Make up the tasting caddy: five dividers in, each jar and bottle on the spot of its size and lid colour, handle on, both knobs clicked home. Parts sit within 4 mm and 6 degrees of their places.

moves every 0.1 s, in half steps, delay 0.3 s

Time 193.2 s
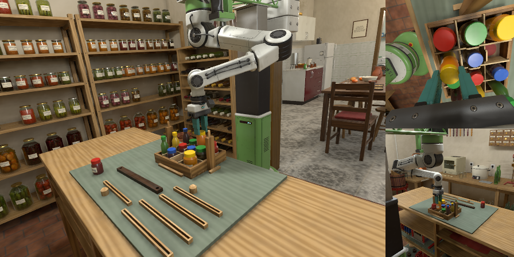C517 R506580478499600501426500432036e585497469

R500534502
R500528500
R500520500
R500512500
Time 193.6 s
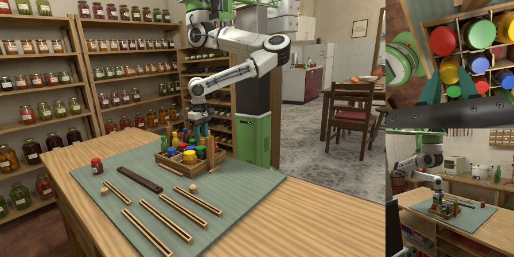C517 R506589478499600501426500432036e584501469

R500506502
R500502502500500500510
R500502500
hold
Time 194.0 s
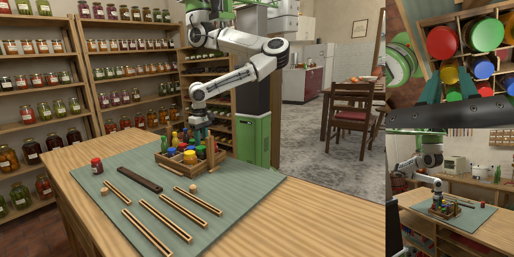C517 R506592478499600501426500433036e583503470

hold
hold
hold
hold
hold
